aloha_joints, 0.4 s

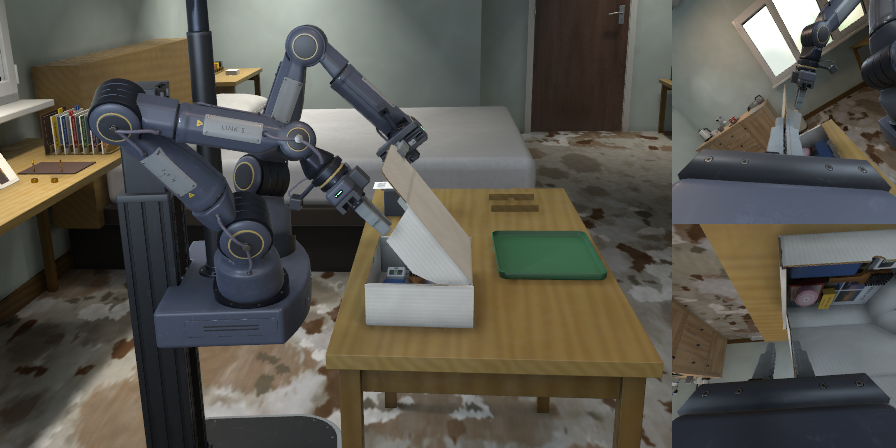R joints -9 -34 -10 138 -42 35 23, 331 -303 204, 69 -7 -72, 10 99 0, 24. L joints -40 29 -39 111 85 92 9, 382 -41 280, -15 -99 0, -78 12 -62, 2. Torso joints 379. Base. Camera 256 -1703 643, -1 96 -30, 100 0 -4
[-0.695, 0.509, -0.688, 1.939, 1.492, 1.603, 0.153, 0.02, -0.154, -0.590, -0.167, 2.411, -0.740, 0.604, 0.403, 0.22, 0.379, 0.000, 0.000, 0.000]

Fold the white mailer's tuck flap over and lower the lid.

[-0.681, 0.498, -0.677, 2.013, 1.489, 1.589, -0.142, 0.00, -0.381, -0.660, -0.450, 2.255, -0.660, 0.845, -0.133, 0.58, 0.379, 0.000, 0.000, 0.000]
